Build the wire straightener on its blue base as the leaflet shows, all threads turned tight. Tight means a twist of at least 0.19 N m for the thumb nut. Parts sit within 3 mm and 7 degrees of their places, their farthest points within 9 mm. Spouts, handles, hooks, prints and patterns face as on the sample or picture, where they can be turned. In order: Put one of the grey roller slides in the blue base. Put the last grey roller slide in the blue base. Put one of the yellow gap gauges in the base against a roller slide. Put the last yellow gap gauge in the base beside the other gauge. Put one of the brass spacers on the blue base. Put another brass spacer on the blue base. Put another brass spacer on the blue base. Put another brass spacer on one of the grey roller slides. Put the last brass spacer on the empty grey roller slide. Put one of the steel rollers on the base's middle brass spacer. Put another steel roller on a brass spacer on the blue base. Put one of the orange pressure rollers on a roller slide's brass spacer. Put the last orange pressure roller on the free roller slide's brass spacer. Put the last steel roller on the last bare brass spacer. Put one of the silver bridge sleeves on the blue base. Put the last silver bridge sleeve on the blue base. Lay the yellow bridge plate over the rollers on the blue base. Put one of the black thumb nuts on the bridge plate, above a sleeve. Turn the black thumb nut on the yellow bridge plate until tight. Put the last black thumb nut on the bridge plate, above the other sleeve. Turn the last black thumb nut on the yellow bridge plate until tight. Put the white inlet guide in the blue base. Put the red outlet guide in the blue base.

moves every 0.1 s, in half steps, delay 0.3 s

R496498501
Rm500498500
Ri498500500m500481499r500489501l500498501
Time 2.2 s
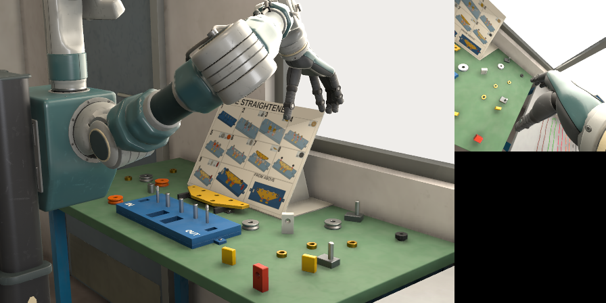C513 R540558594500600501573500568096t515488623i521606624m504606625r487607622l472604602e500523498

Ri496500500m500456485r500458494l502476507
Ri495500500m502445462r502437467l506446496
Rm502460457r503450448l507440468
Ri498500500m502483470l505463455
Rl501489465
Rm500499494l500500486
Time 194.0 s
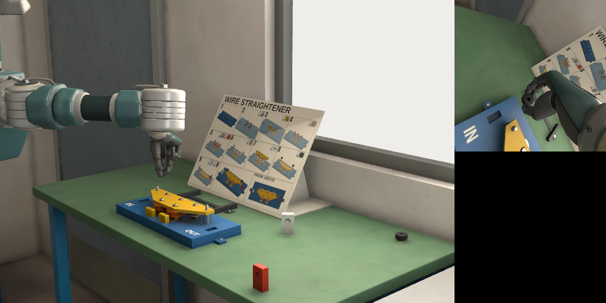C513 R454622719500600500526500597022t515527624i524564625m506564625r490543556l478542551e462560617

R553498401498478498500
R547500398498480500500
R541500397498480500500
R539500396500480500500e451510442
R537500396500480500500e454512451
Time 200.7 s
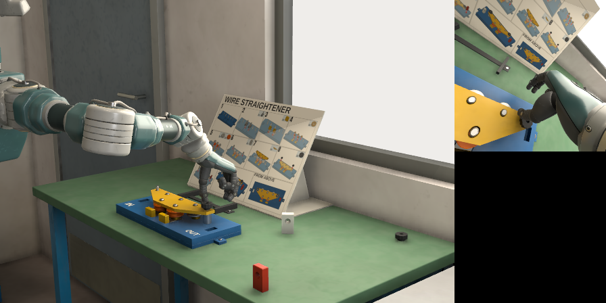C513 R493627669499600500582500557047t521516625i524579625m506578625r490540566l479539560e439563580

R473500475500486500500t497493501e470510477
R464500488500486500500t499491501
R461500500500488500500t502491501
R462500512500488500500t505492501
R470500526500486500500t507495501
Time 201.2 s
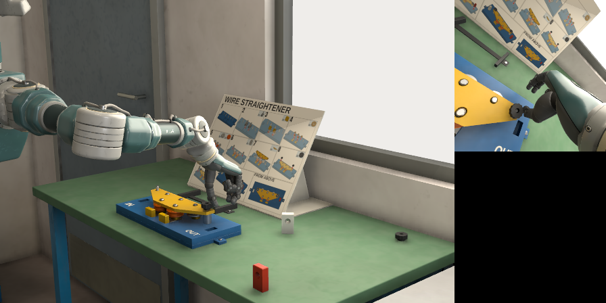C513 R494627662500600500576500565041t511522623i524579625m506578625r490540566l479539560e433564576

R480500534500486500500t507499501
R496500536500488500500t507503500
R512502531500488500500t505506500
R521500523500488500500t502508500
R526500512500488500500t499509500
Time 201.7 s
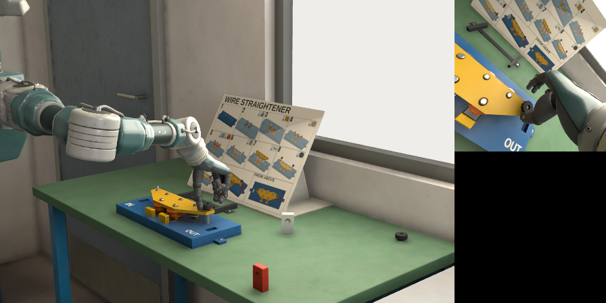C513 R487628665500600500568500574055t513508624i524579625m506578625r490540566l479539560e433564575

R528500496500486500500t495509500
R524502483500486500500t493506499
R513502470500486500500t491501500
R497502467500488500500t492496500
R483500467500488500500t494492501
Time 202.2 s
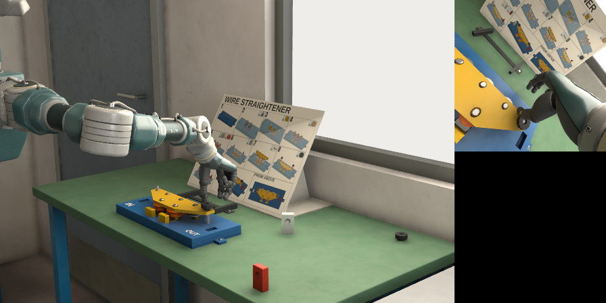C513 R491628670500600500561500579048t523516625i524579625m506578625r490540566l479539560e438564580

R471500475500486500500t497489501
R462500487500486500500t500488501
R457500501500488500500t504490501
R462500516500488500500t506494500
R472500526500488500500t508498500
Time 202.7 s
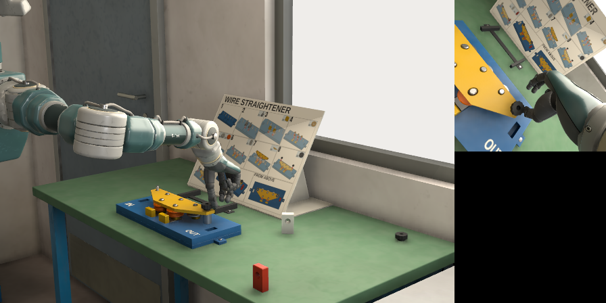C513 R492628663500600500550500586042t509521624i524579625m506578625r490540566l479539560e434564576

R486500534500488500500t508502500
R497500534500488500500t509506501
R509500533500486500500t509511501
R519500527502486500500t508516501
R527500518502488500500t506522500
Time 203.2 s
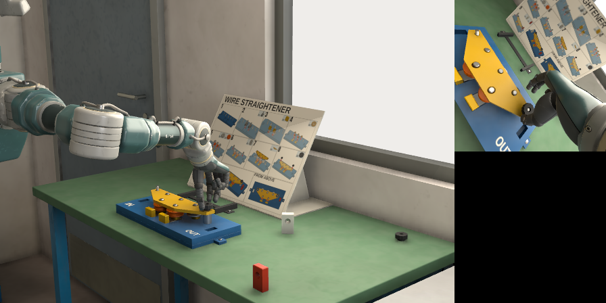C513 R485628666501600500541500591059t510504624i524579625m506578625r490540566l479539560e434563576

R527500508502488500500t502528499
R525498497502486498500t498533499
R517498487503486497500t495536498
R508498483503486497500t491538497
R496498483502486498500t488537496e481510485
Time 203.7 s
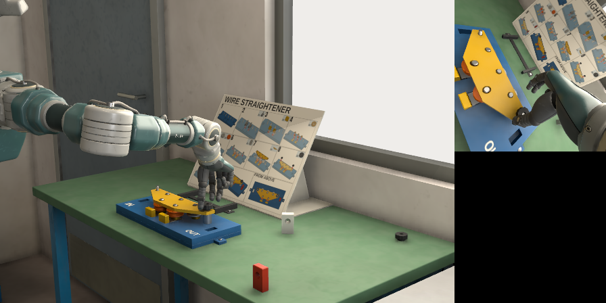C513 R488628668499600499531502595068t526495624i524579625m506578625r490540566l479539560e439563580

R484498488502486498500t485534495
R478498499502486498500t484530495
R475498513502486498500t484525495
R476496525500486498500t485522495
R484496537500486498500t486521494
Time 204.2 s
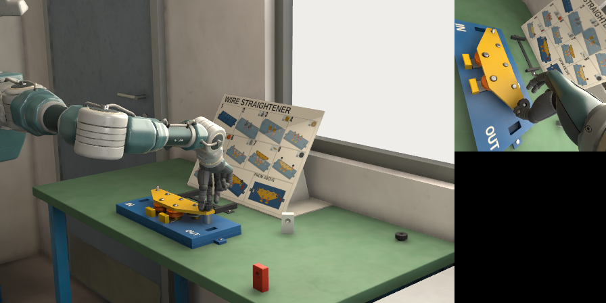C513 R488628663499600499521501598049t531514623i524579625m506578625r490540566l479539560e435565577

R494496544502486498500t489521494
R508498547502486498500t492523494
R515498542502488498500
R517498533t493531494
Rt491536494
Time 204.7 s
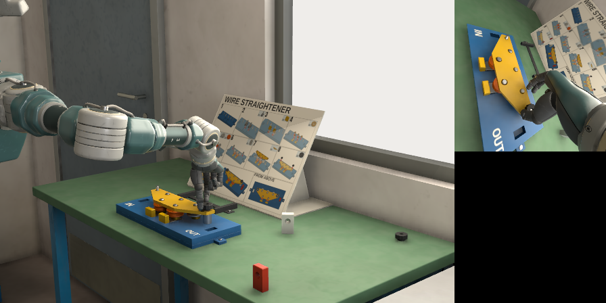C513 R482628666500600499509501600050t513513624i524579625m506578625r490540566l479539560e436564578

Rt489539493
Rt488540493
Rt487541492
hold
R522498519505490497500t486542491
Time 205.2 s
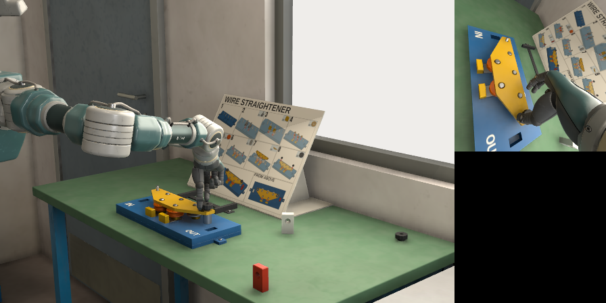C513 R482628668499600498506502600059t518505624i524579625m506578625r490540566l479539560e439564581

R533498520505484497500
R539496511505482497500t485543490
R537496500503482497500
R529496488503482495500t479536490
R520496482505482495500t475531491
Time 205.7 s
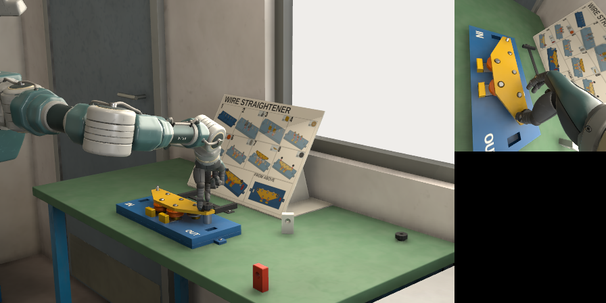C513 R483628668499600499503501600058t524505624i524579625m506578625r490540566l479539560e441564582

R510494482505482495500t472526492
R502494484503484495500t473520493i500498500m500498500
R502494482t472513494
R511494480501494496500t475510495i500495500m500496500
R514494483t474504497i500494500
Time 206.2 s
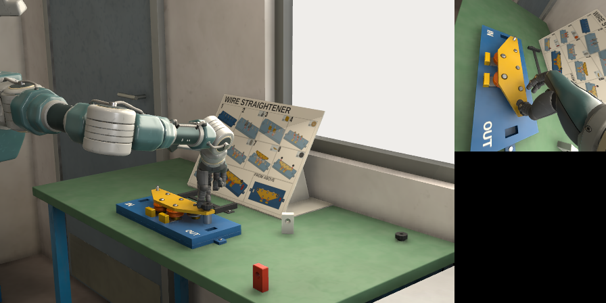C513 R484629664498600499491501600032t531531622i524579625m506578625r490540566l479539560e440564581

R516494483t480498501i501499499
Rt487492505i501502499m500496500
Rt489489505i501502499m500496500
R514496493500498498500t489488505m500496500
Rt488489505m500496500
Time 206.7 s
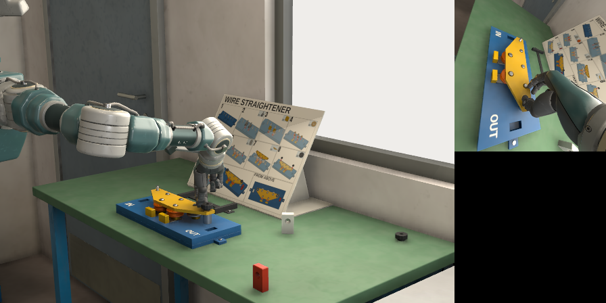C513 R483629661499600500487500599020t525544618i522584626m506574625r490540566l479539560e437564579

R511500494m500496500
Rt487489505m500496500
Rt487489505m500496500
Rt487490505m500496501
Rm501500500
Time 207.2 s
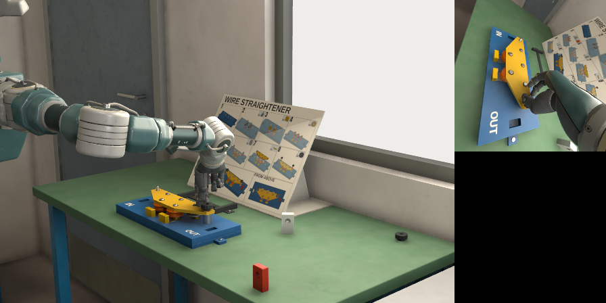C513 R484628660499600500486500599014t528547619i523586625m506567625r490540566l479539560e437564578

Rt487492504
hold
Rt487493504
hold
Rt487494504
Rt487495501i500496500m499496498
Rt489508495i500488500m499489496r500500498l500500498
Rt491520488i499482499m499483493r500500497
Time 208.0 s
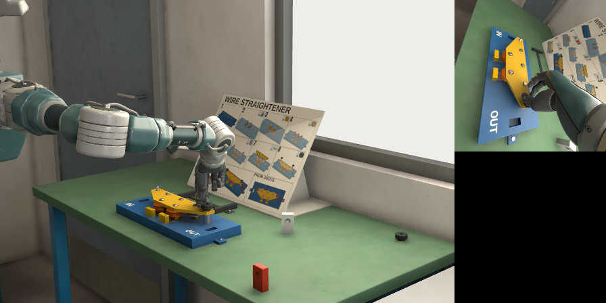C513 R484628660499600500486500599012t529549621i523586625m507566626r490540566l479539560e437564578

Rt492523486i499483498m499482492r500500497l501500497
Rt492523486i499489498m499480492r500500497
Rt493515491i499494499m499480492r500500497l501500498
Rt497508496i499492498r500500497l500500498
Rt498508496i500490498m499485493r500500497l500500498
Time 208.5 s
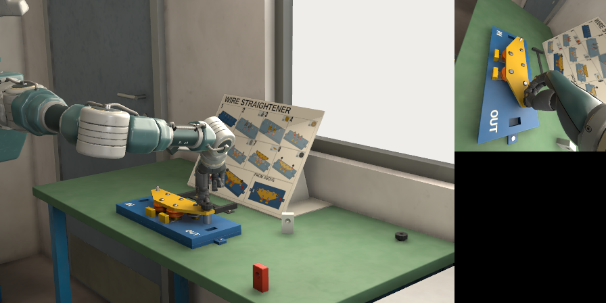C513 R484628660500600500486499599000t524563614i523570624m506563624r490540563l479539557e437564578

Rt498508496m499484493r500500497l500500498
Rt498509495i500489497r500501497l500501498
Ri499488497m498483492l500501498
R496498499500500500500t498510495m498482492
Rr499501499l500501499
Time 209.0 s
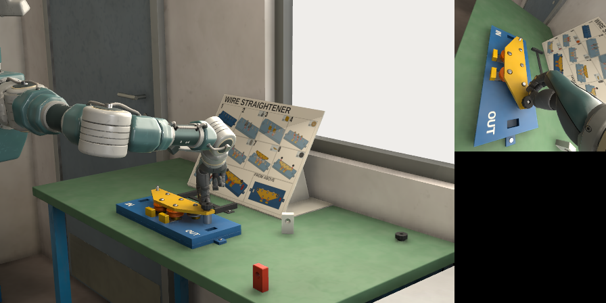C513 R485628661500600500485500599000t521567613i523572625m507560625r490540559l479540553e437564579

R499500496t499509493l500501499
Rt498510492i499487497m496484491r500501499
Rr500501499
Rt496504496i499491499m496487493r500501498l500501498
R500494492t496496501i500495500m498491496r500501498
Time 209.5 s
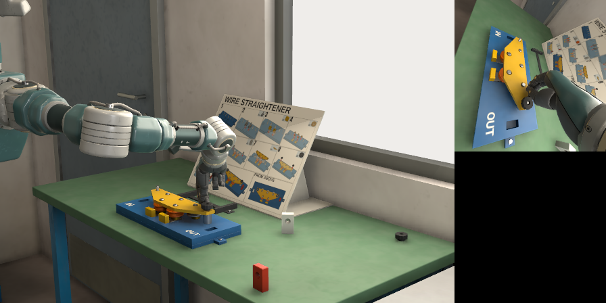C513 R485628661499600501485499599000t522568614i523573625m509558625r490542557l478541551e437564579

R500486492t496490504i500499501m499494498
R501478494t496487505m500496498r499500500l500499500
R501474496t496473508i501502501m500504499r500499502l501497503
R500472498t497462507i501503501m500511499r500498510l501497509
R496476499t498467504m501515500
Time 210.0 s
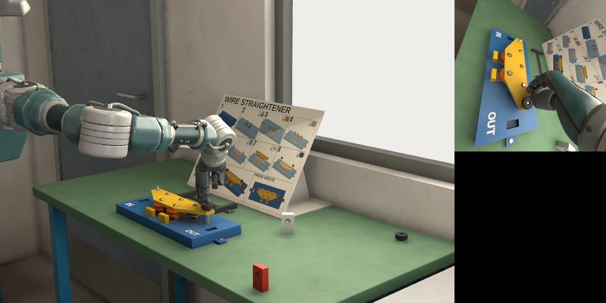C513 R484627661499600501485499599000t519564615i523571626m506560626r490543555l478542550e437564579

R496482501t499479501i500501500
Rt500491500i500500499m500504500r500500502
R498498500r500500502l500500501
hold
hold
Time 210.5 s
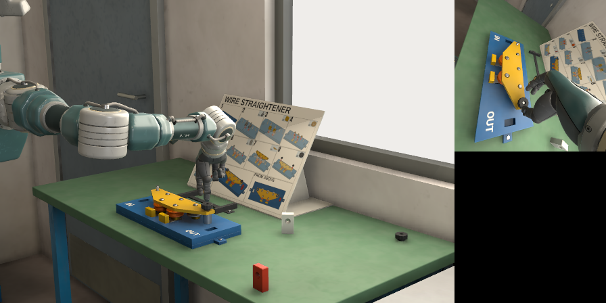C513 R485622660499600500486499599038t514521623i524574627m507573625r490541564l479539558e436564578

Rt500501501i500499499
hold
hold
hold
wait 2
R495498503
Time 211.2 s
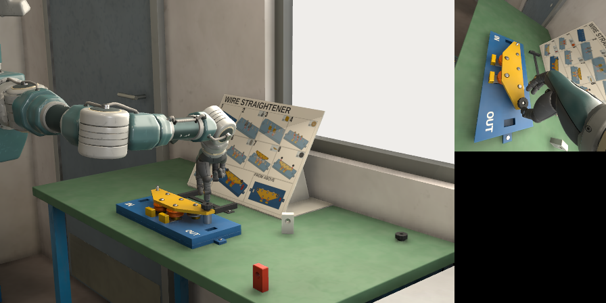C513 R485622660499600500486499599038t515520624i524573625m506574625r490541566l478539559e436564578

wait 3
R501508496
R504516493
R504522493498500498500
R501522496
R498522498
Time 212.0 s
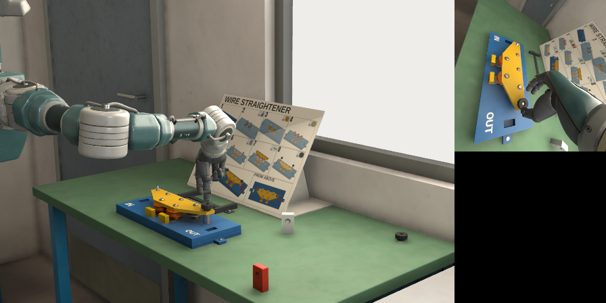C513 R485622661499600501485499599038t515520624i524573625m506574625r490541566l478539559e436564578

R498518500
R498510500
hold
hold
hold
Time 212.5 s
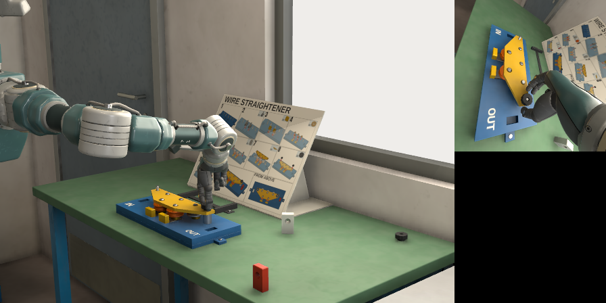C513 R486628659500600500486500599038t515520624i524573625m506574625r490541566l478539559e437564579

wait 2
R496498501
R494500499500492500500
R494500499500456500500
R498500500500414500500t500503500i500498500m500498500
R500498502500390502500t500505500i500496500m500495500
R500498502500392502500t500505500
R498498502500428502500t500505500i500496500m500495500
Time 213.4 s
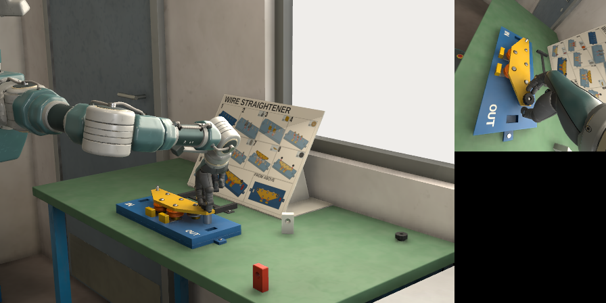C513 R485628659501600500467500594038t515520624i524573625m506574625r490541566l478539559e439564580

R496498499500470500500t500504500i500497500m500495500
Rt500504500i500497500m500495500
Rt500499500i500497500m500495500
R496498499i500496501m500501500
R496498499500504500500i500496500m500501499
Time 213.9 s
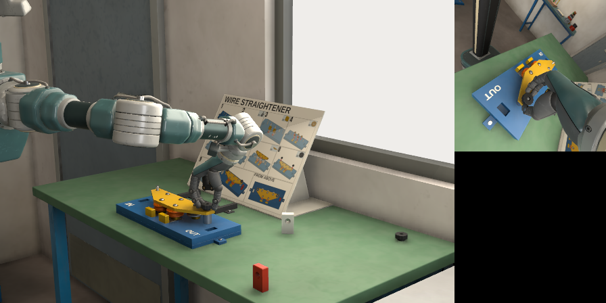C513 R486629660500600500419500558026t515526625i524568625m506567625r490541566l478539559e451563594

R496498499500518500500t501510498i499498499m500495498
R496500499500534500500t503524493i498492497m500488496r500500497l501500498
R496498499500542500500t503529490i498489496m499486495
R496498499500546500500t505529490i498488496m499485494r500500497l501501497
R496498501500546500500t507531488i498486495m499483493r500500497
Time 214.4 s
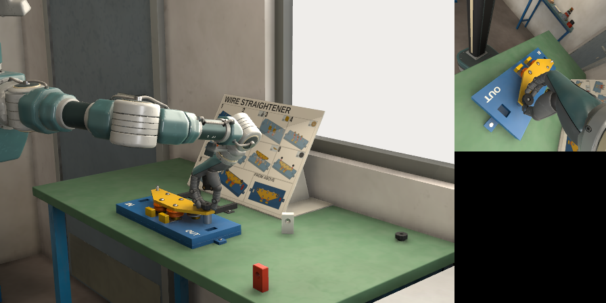C513 R485628659500600500424500565024t514526624i524565625m506566625r490541566l478539559e450563592

R498498502500546498500t510534486i498485495m500481492l501500498
R500498502500546498500t513536484i498486495m499480491r500500497l500500498
R500498502500546498500l500500498e469506473
R498498502500548500500t515536484m498479490r500501497l500500498
R499498504500548500500
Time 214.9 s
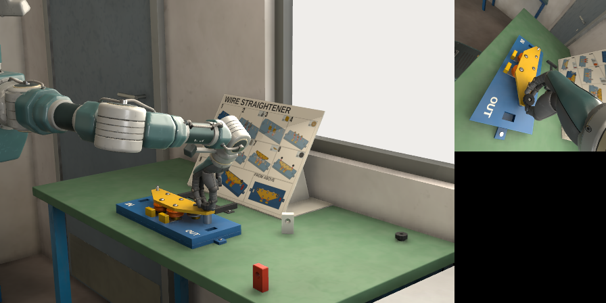C513 R485629659500600500454500589020t508529623i524562624m507566625r490541561l479540555e443563585

R499498504500548500500t516536484r500501497l500501498
R500498502500544498500
R498498502500530498500t518537484i496486495r499501498
hold
Rt520537483r500501499l500501499
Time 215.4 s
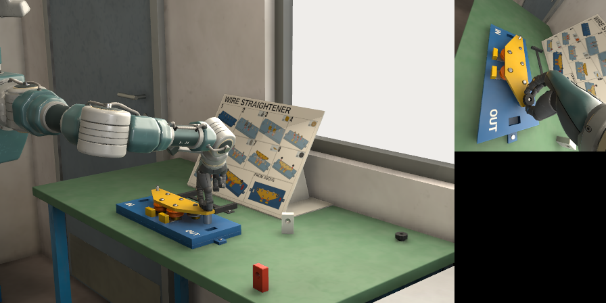C513 R485629659499600500487500599020t507529623i525562624m505566625r490541558l479540553e437563578

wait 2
Rt512520495i499493498m500489496
Rt499500500i500499500m500499500l500499501
Rt500499500i500501500m500501500
Rt501499500i499502500m500501500
Rt502499500i499503500m500502500e498508502
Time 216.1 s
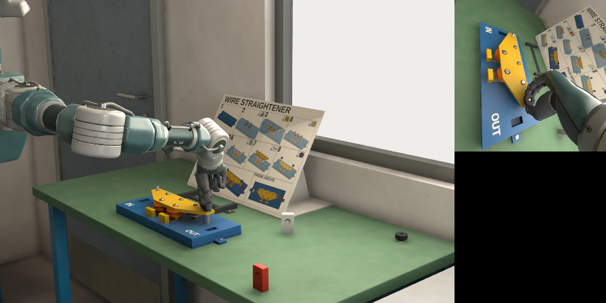C513 R485628659500600501500499600020t507529623i524561624m505566625r490543556l478542551e434563576

R500498500t502498500i500503500m500503500
Rt506491500i500510500m500508499r500498503l501499502
Rt507494500i500512500m500505499r500498506l501498503
Rt506497501i500508501r500499505l501499505
Rt504500501i500501501r500500503
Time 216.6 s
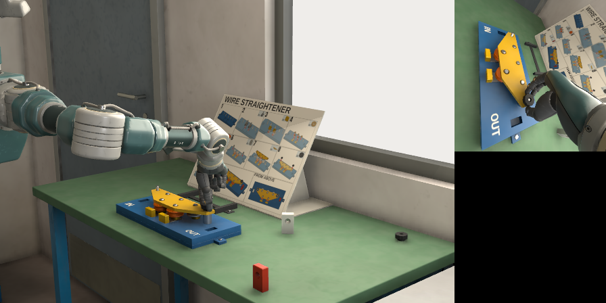C513 R485628659500600501500499600026t505525624i524564625m506568626r490543556l478541551e434564576

Rm501500500r500500502l500500502
R500500500t502501500r500500502l500500502
Rr500500502
R500498500r500500502l500500502
Rr500500502
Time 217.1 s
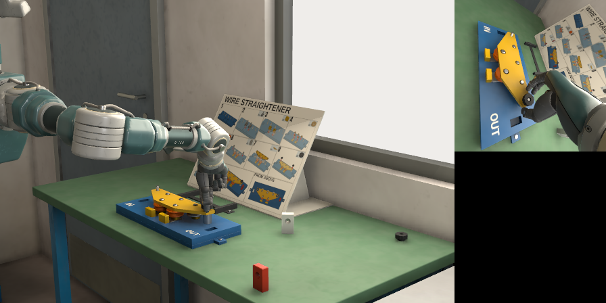C513 R485628659500600500500500600040t513519625i524574626m506574625r490541562l479539556e434564576

Rr500500502
Rl501500501
hold
R498488502
R498476500
R498468500
R496470499
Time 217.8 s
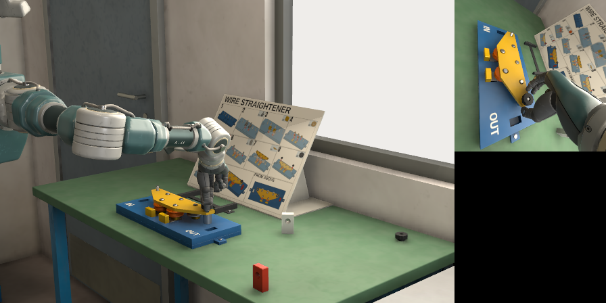C513 R486628659500600500500500600038t515520624i524573626m506574625r490541566l479539560e434564576

R496480501
hold
hold
hold
B500498500
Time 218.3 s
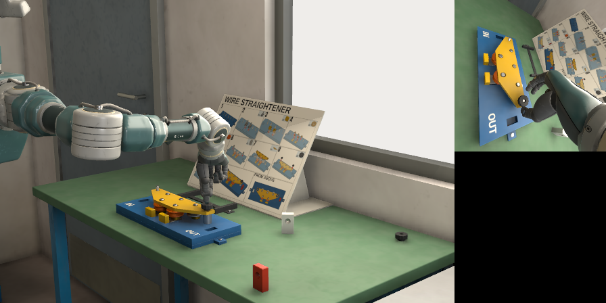C513 R485622659500600500500500600038t515520624i524573626m506574625r490541566l479539560e433564576

B501494498
B502486496
R500500498 B503478492
B504470490
B505464487
B506459486
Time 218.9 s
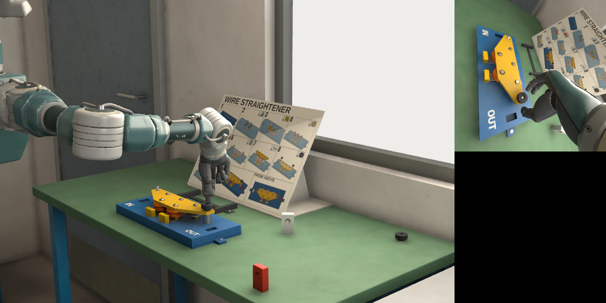C513 R488622657500600500501500600038t515520624i524573626m506574625r490541566l479539560e435564574

B506456484
B506453483
B506451482
B506450482
B506451483
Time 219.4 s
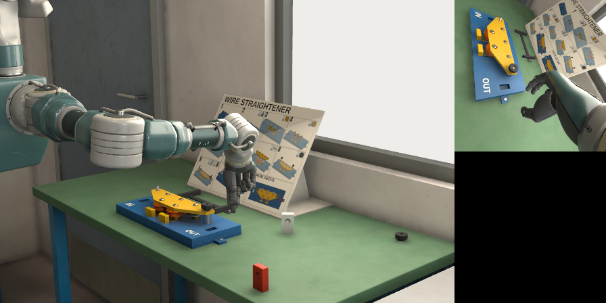C513 R504622638500600500506500600038t515520624i524573626m506574625r490541566l479539560e446564559

B506454484
R496498501498500500500 B505457485
B505462486
B504467488
B504473490
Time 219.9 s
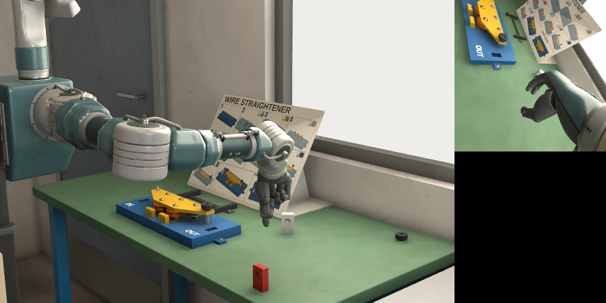C513 R522622613500600500512500599038t515520624i524573626m506574625r490541566l479539560e459564538

B503480493
B502488495
hold
hold
hold
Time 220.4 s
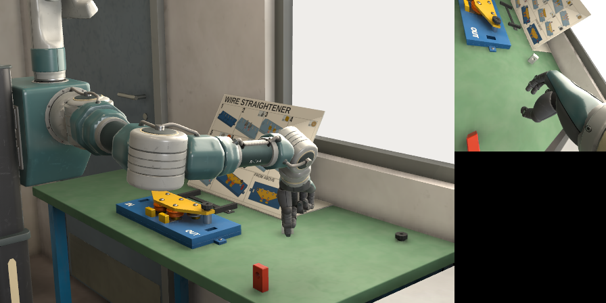C513 R532622598500600500516500599038t515520624i524573626m506574625r490541566l479539560e468564524

hold
hold
hold
hold
hold
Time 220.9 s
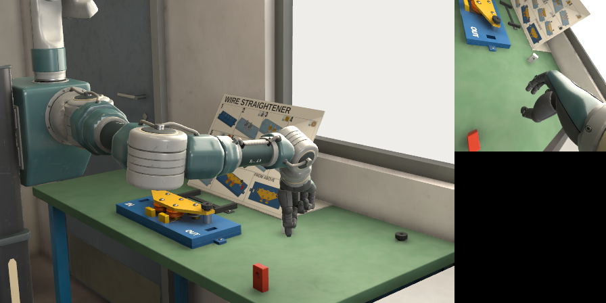C513 R532622598500600500516500599038t515520624i524573626m506574625r490541566l479539560e468564523

R505494505500504500500
R516492512500510500500
R534492522500520500500
R548496531500528500500
R561498540500534498500
R568498544500538498500
